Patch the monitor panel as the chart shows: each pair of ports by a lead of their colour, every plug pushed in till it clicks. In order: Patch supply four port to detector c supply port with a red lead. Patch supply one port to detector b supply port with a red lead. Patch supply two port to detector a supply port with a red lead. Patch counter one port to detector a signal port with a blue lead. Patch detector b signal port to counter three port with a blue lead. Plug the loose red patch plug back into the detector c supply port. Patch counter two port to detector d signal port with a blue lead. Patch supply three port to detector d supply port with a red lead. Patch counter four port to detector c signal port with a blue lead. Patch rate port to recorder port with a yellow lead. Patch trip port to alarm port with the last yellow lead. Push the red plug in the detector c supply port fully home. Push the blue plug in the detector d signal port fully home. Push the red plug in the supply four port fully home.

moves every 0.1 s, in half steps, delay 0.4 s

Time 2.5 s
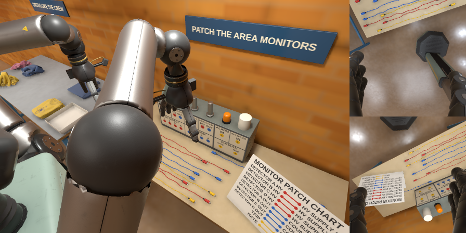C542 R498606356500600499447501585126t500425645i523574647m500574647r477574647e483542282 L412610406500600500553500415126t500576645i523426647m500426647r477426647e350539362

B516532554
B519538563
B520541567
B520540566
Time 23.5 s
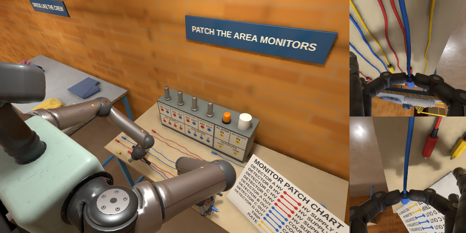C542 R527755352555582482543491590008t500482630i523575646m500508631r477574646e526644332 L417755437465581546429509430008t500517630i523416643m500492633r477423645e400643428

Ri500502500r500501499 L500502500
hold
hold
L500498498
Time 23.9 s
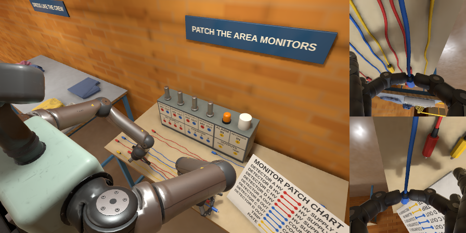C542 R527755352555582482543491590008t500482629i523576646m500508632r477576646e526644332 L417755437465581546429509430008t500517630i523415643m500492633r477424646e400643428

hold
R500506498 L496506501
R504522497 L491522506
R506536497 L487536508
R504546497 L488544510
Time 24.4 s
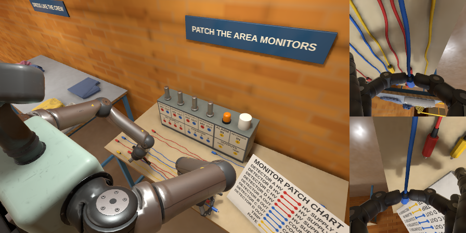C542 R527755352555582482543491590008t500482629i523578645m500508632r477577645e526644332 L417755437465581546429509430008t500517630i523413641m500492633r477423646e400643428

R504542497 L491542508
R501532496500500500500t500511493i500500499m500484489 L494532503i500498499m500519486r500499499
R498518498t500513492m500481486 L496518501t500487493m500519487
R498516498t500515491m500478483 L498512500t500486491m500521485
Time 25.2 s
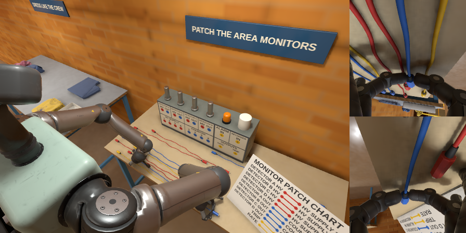C542 R529766351556581483543489589008t500482629i523583642m500508632r477577645e522650331 L415766439466581547429511430008t500517630i523409639m500492633r477423645e399650425

Rt500502499i500501500m500496498 L498502498t500489493i500501500m500515487r500490495
Rt500499500m500501500 Lt500500497i500496497m500497496r500482490
Lt500506499i500491493m500487498r500482489
Rt500498500m500501500 Lt500507499i500491493m500486498r500487491
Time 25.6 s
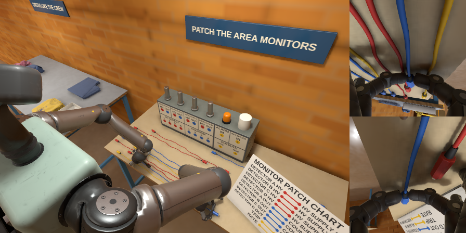C542 R529766351556582485543487589008t500483630i523582642m500508632r477577645e523650330 L415767440466581547429511430008t500517631i523407637m500492633r477423645e399650425

Rt500498500m500502500 Li500493493m500488500r500490492
Rt500495500i500498501m500505500r500502499 Lt500504500i500497497m500495500
Rt500493499i500505497m500510499r500511494 Li500499499m500499501
R498504500t500493500i500506496m500511499r500517491 Lt500501500
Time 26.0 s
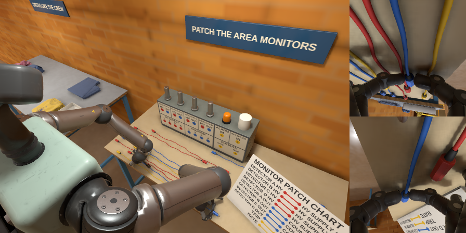C542 R529766351556582484543488589009t500482629i523586641m500509632r477577645e523650330 L415767440466582547429510430016t500519629i523401632m500486630r477405635e399650425

Rt500496499i500514490r500515491 Lt500500501m500501500
Rt500499500m500504500r500514491 Lm500501500
Rt500502500i500510492r500509493 Lt500499501
Ri500506495r500507494 L498498498500500500500
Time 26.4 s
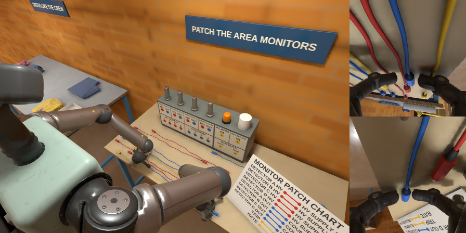C542 R529767351555582484543488590021t500477629i523589639m500515631r477583642e523650330 L415767440465581546429509430028t500524628i523397628m500478631r477398629e399650424

Ri500503498 Lt500499500
Ri500500501r500504496
Rr500504496
R498494498 L498496500
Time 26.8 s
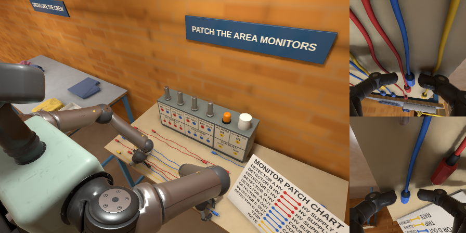C542 R529767351555582482543491590028t500476629i523602629m500521631r477600632e522651331 L415767440465581546429509430027t500523629i523397629m500479631r477398629e399650425

R498484498 L498486498
R500472498 L500472498
R500462498r500504496e513476504 L500460498
R498458498 L498456498
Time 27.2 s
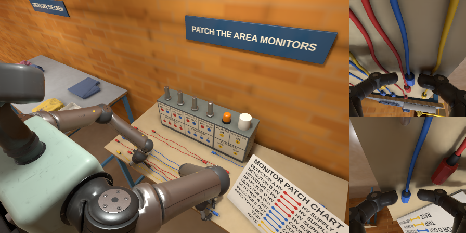C542 R529767351555582482543491590027t500477629i523603629m500521631r477598633e522651331 L415767440465582546429509430027t500523629i523397629m500479631r477398629e399650425

R500460500 L498460500
R500470498 L498472500
R498484498r500504496 L500486498
hold
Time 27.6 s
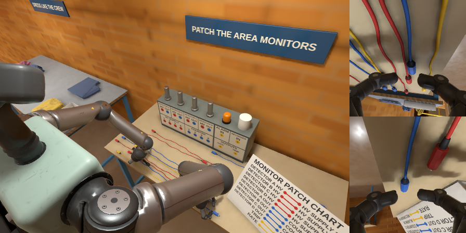C542 R529762351555582482543491590027t500477629i523603629m500521631r477598633e524647331 L415762440465582546429509430027t500523629i523397629m500479631r477398629e398647427

hold
hold
hold
Rr500504496
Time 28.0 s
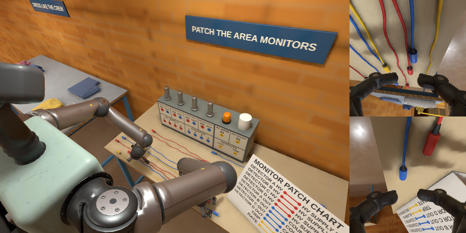C542 R529756351555582482543491590027t500477629i523603629m500521631r477598634e526644331 L415756440465582546429509430027t500523629i523397629m500479631r477398629e397644429

R498498498 L498498498
hold
R498498498 L498498498
Rr500504497
R498498498
hold
R494494501500494500500r500504496 L498496502500504500500
R489486506500484500500 L499494508500510500500
R482478511500470500500r500504497 L501490516500520500500
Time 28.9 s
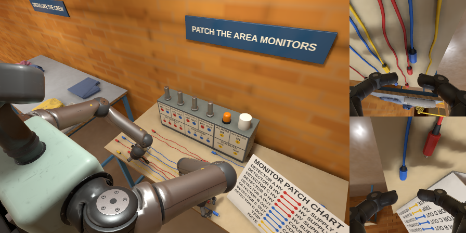C542 R528756351555582482543491590027t500477629i523603629m500521631r477598634e526644331 L415756440465582546429509430027t500523629i523397629m500479631r477398629e397644429

R474470515498460500500r500502498 L502486522500528500500
R469466518498454500500r500504496e504474511 L503482528500532500500
R469464518498452498500r500502498 L505482530500536500500e468472524
R469464518498452498500 L505480532500538498500e448480525
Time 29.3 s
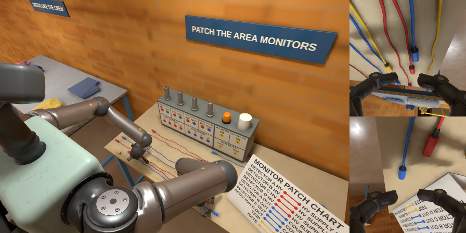C542 R527754352556582486535491593027t500477629i523603629m500521631r477599632e526643331 L415755441467581548425509434027t500523629i523397629m500479631r477398629e396643430

R469464518498452500500 L504480532500538500500e433488524
R471466517498452500500 L503482530500534500500e434490520
R473468517500454498500 L502484526500530498500e440486517
R478474512500464498500e516478487 L503486518500524498500e453486512
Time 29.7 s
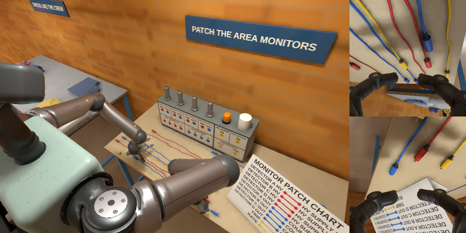C542 R521747357557582505501493600027t500477629i523603629m500521631r477603629e528638333 L417752447480582554411508455027t500523629i523397629m500479631r477398629e391638434

R485480509500474500500e518490475 L502490512500518500500e467488506
R492490503500488500500e514498477 L503494506e484496503
R498496498500496500500
hold
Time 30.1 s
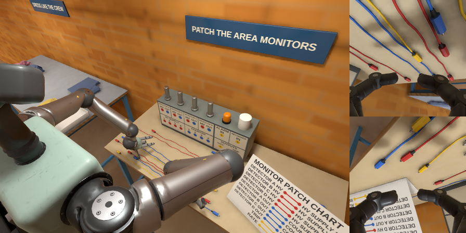C542 R515740361553582524467494594027t500477629i523603629m500521631r477603629e530631333 L418748454494582558403508478027t500523629i523397629m500479631r477398629e377635439

L497500496
hold
B503505500
B509515500
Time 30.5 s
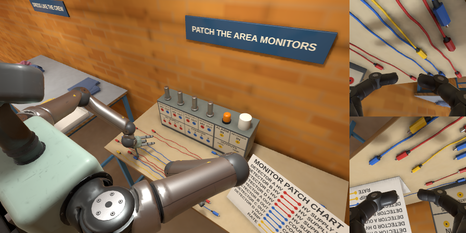C542 R513738362551582528459495591027t500477629i523603629m500521631r477603629e533630329 L419747455497582558402508483027t500523629i523397629m500479631r477398629e373634440

B517526500
B523536500
B529545500
B532551500
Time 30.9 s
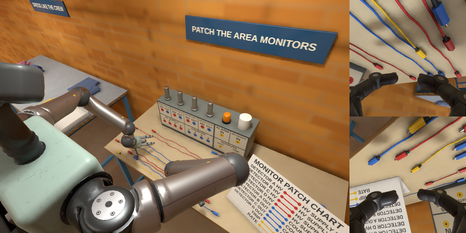C542 R513738363550582528459494591027t500477629i523603629m500521631r477603629e533630329 L418747456497581558402508483027t500523629i523397629m500479631r477398629e372634440

R496498501 B533552500
B531549500
B528544500
B524538500
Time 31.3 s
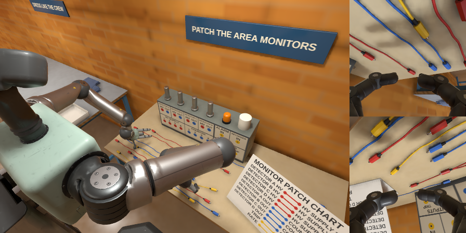C542 R506738382550582528459495591027t500477629i523603629m500521631r477603629e526630346 L411748475497582558402508483027t500523629i523397629m500479631r477398629e366634456

B518529500
B511518500
hold
hold
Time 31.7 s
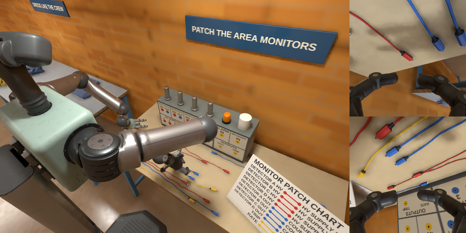C542 R496738406551582528459495591027t500477629i523603629m500521631r477603629e517630369 L401748499497582557402508483027t500523629i523397629m500479631r477398629e357634480

hold
hold
hold
hold
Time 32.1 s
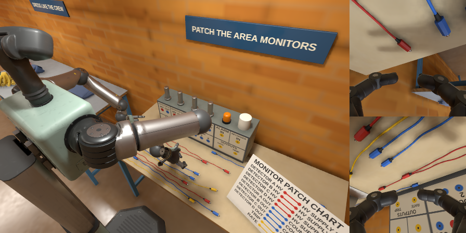C542 R493738413551582527459495591027t500477629i523603629m500521631r477603629e513630378 L398748506497582557402508483027t500523629i523397629m500479631r477398629e353634490

hold
hold
hold
hold
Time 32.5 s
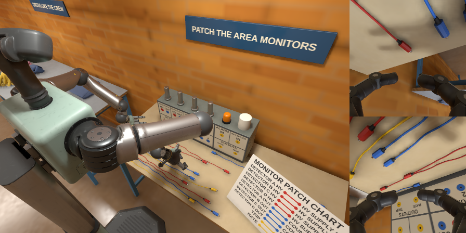C542 R494738412550582528459495591027t500477629i523603629m500521631r477603629e513630378 L399748505497582558402508483027t500523629i523397629m500479631r477398629e353634489

R502498502500496500500 L502498502500492500500
R505498507500492500500e513492480 L505496505500484500500
R510502512500490500500e517496467 L507494507500472500500
R513510516500490500500e517498469 L510494510500464500500
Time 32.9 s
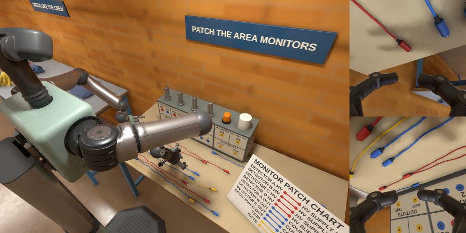C542 R493738412551582528459495591027t500477629i523603629m500521631r477603629e513630378 L399748505497582558402508483027t500523629i523397629m500479631r477398629e353634489

R513520516e508510474 L513502514502458500500
R510530512500502500500e502526479 L513512516502456500500
R508530511502508500500e499532484 L511528514500462500500
R505526507502510500500 L511540514500468500500
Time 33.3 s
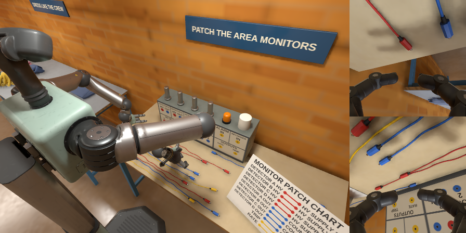C542 R495739414549582530454495589027t500477629i523603629m500521631r477603629e515629374 L400747507489582556406508468027t500523629i523397629m500479631r477398629e356636488

R501520504500508500500 L506540509500478500500
R498514502 L503530506500486500500
R498506500500502500500 L500514502502494500500
R498500498
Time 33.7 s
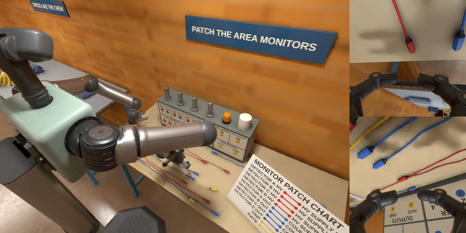C542 R498745417550582529456495590027t500477629i523603629m500521631r477603629e516634370 L402752510472582551419509442027t500523629i523397629m500479631r477398629e366642483

hold
hold
hold
hold
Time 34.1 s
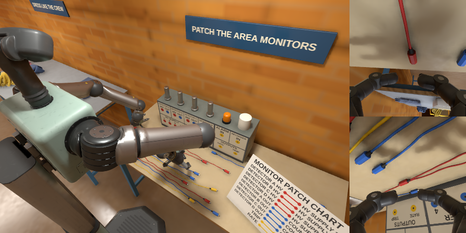C542 R498748418551582527459495591027t500477629i523603629m500521631r477603629e515638370 L403757511467581548425509435027t500523629i523397629m500479631r477398629e372648479

hold
L500498500
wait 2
L498498498
hold
L500506498
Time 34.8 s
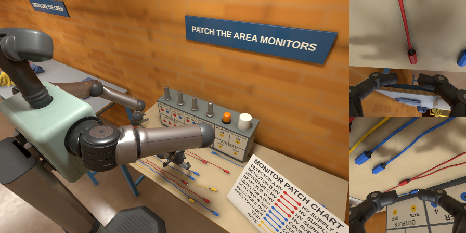C542 R498748418551582527459495591027t500477629i523603629m500521631r477603629e515638370 L403757512468581548425509435027t500523629i523397629m500479631r477398629e372648479

L503518495
L507528495498502500500
L507532495
L503528495500502498500
L500524498
L500520498
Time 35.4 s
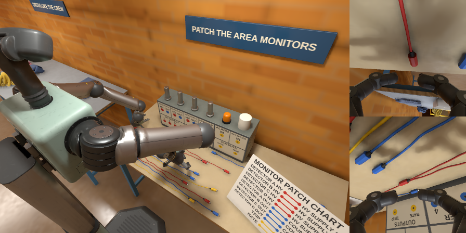C542 R498748418551582527459495591027t500477629i523603629m500521631r477603629e515638370 L404759511468581548425509435027t500523629i523397629m500479631r477398629e373649478

L500514498
L498510498
hold
hold
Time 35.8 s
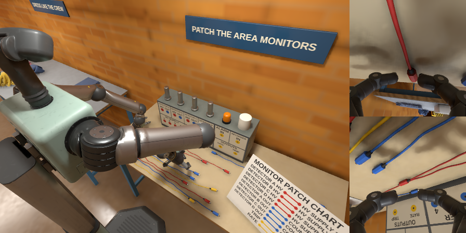C542 R498748418551582527459495591027t500477629i523603629m500521631r477603629e515638370 L405766511468582548424508436027t500523629i523397629m500479631r477398629e376653474

hold
L500506498t500498501m500504500
Lt500496501m500505500
Lm500505500
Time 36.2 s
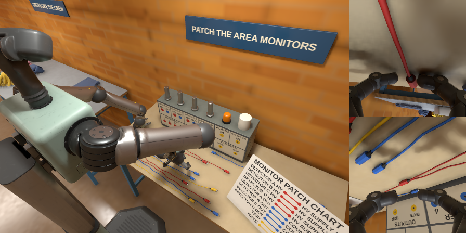C542 R498748418551582528459495591027t500477629i523603629m500521631r477603629e515638370 L405768511468582548424508436026t500522628i523397629m500479631r477398629e376654473

Lm500505500
L500508500t500497501m500505500
Lt500497501m500505500
Lt500497501m500505500
Lt500496501m500505500
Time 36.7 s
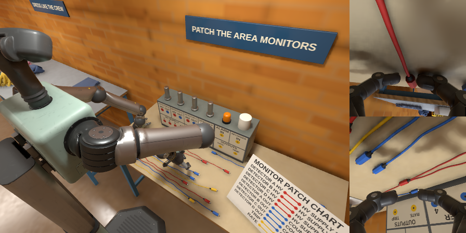C542 R498748418551582528459495591027t500477629i523603629m500521631r477603629e514638370 L405768511468582548424508436020t500521628i523397628m500483631r477398629e376654473

Lm500505500
Lt500495501m500505500
Lt500500501m500501500
Lt500498499i500502502m500503497r500501501
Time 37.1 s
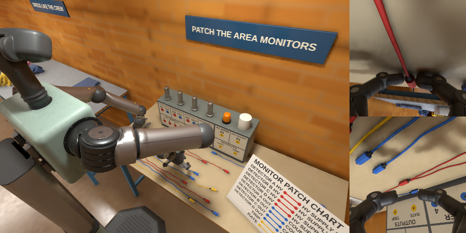C542 R498748418551582528459495591027t500477629i523603629m500521631r477603629e514638370 L405768511468582548424508436014t500520628i523396628m500488631r477398629e376654473

Lt500496498i500506505m500506495r500506505
Lt500493497m500510493
R503498508500508500500 Lt500487494i500506505m500517488r500506505
R507496517502516502500 Lt500482490i500506505m500525480r500506505
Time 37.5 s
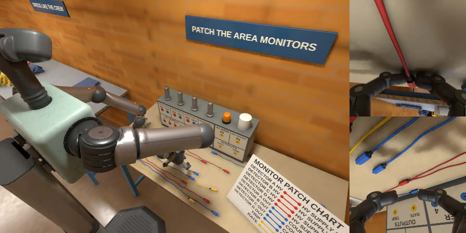C542 R498748418551582528459495591027t500477629i523603629m500521631r477603629e514638370 L405768511468582548424508436009t500519629i523396628m500492632r477398629e377654473

R513496530502528502500 Lt500481489i500506505m500526478r500506505
R520494543502538500500 Lt500480489m500527478r500507505
R521494549502544500500e460532548 L498502498i500506505
R521494549502546500500e457522556 L498496498
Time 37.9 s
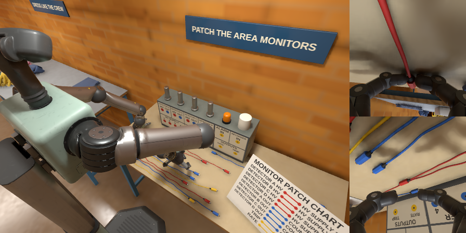C542 R499748418551582526461495592027t500477629i523603629m500521631r477603629e514638370 L405768511469582548424509436009t500519628i523398630m500492630r477403634e376654473

R522500547502546500500e453518557 L496490501t500480487i500506505r500504502
R522508545502548500500 L494482501500502502500t500480486i500506505r500504502
R516524536502542500500 L489472504500510502500t500481487i500506505m500526480r500505503
R513540526502534500500 L483464507500518500500t500484490i500507505m500521485r500506503e471466531
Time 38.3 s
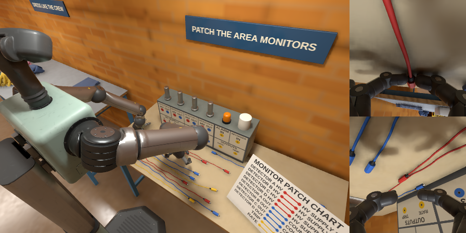C542 R503747426556582514486493599027t500477629i523603629m500521631r477603629e508645376 L405768511469582548424509436009t500519629i523399631m500492630r477410639e376654473

R511540516502524500500 L474462513500524500500t500487492i500507505m500516490r500507504e458460538
R506532509500516500500 L470464515500528500500t500489493i500506504m500513492r500504502e452458539
R503518504500508500500 L468474516500528500500i500505503m500515491r500503501
L472482515500524500500i500502501m500514491r500500499
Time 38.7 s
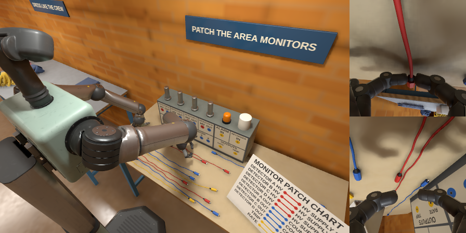C542 R508750436557582495520492598027t500477629i523603629m500521631r477603629e498649388 L404765512470582549422509439008t500518630i523405636m500493630r477415642e373652476

L479488510500518500500t500490494i500501501r500501500
L487492504500514500500i500502501r500501500
L494494503
Li500500499
